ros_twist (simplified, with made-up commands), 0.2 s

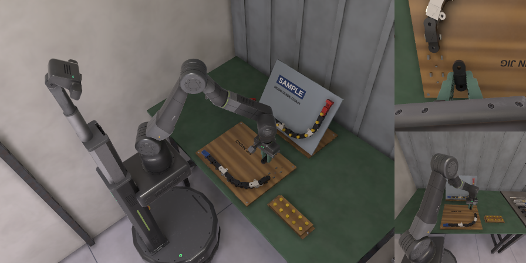R 440 -374 74, 0 0 -100, -10 100 0, 21. Base. Camera -204 -1047 1393, 29 59 -76, 80 -59 -15

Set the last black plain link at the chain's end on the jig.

twist: {linear: {x: -0.069, y: -0.178, z: -0.025}, angular: {x: 0.04, y: -0.01, z: -0.31}}
gripper: {position: 0.012}
cmd_vel: {linear: {x: 0.000, y: 0.000}, angular: {z: 0.00}}
